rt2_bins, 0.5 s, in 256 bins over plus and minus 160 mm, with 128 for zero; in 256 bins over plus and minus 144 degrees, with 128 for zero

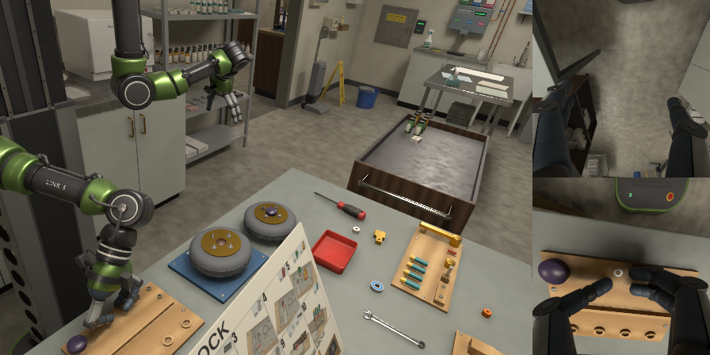R 412 -183 15, 0 0 -100, -13 99 0, 19, tips 0 -19 130, 12 17 131, -12 17 130. L 167 550 193, 4 13 -99, -98 17 -1, 126, tips 0 75 145, 12 -74 147, -12 -74 147. Base. Camera 837 -486 648, -35 79 -50, 88 46 12

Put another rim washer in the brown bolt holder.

0 135 149 199 128 128 151 224 128 128 129 128 128 129 128 128 129 128 128 128 128 128 128 0 128 128 128 128 128 128 128 128 128 128 128 128
